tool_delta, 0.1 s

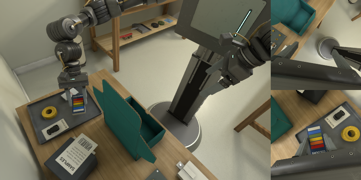R -196 556 398, 13 85 -50, -97 0 -25, 49. L 265 347 356, -38 91 17, 44 2 90, 110. Base. Camera 1468, 6 75 65, 100 -8 0

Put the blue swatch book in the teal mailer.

R493467458507500490495 L500501500500500500500
